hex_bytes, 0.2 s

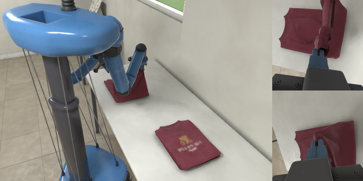R 57 819 1521, 5 90 42, 38 37 -85, 5. L -160 818 1428, 37 85 38, 42 21 -88, 3. Base. Camera 1050, 1 56 83, 100 -2 0

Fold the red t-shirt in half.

800800800800800800FFF800800800800800800F167F97F77FF
